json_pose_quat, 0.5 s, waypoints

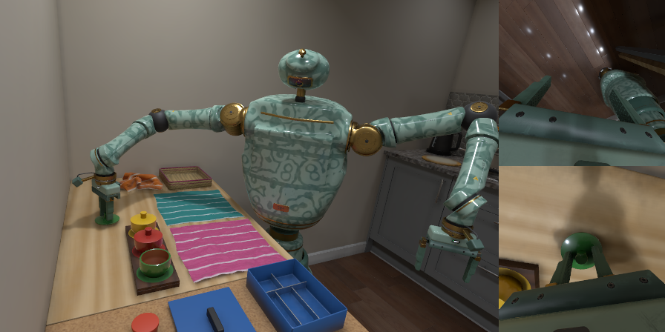R 399 -567 29, 1 0 -100, -35 -94 0, 37. L 286 497 76, 0 0 -100, 0 -100 0, 110. Base. Camera 1156 176 537, -92 -29 -28, -33 94 10
{"right": {"position": [0.399, -0.567, 0.029], "rotation": [0.001, 0.984, -0.178, 0.004], "gripper": 0.037}, "left": {"position": [0.286, 0.497, 0.076], "rotation": [0.000, 1.000, 0.000, 0.000], "gripper": 0.110}, "base": [0.000, 0.000, 0.000]}

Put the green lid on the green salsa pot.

{"right": {"gripper": 0.029}}
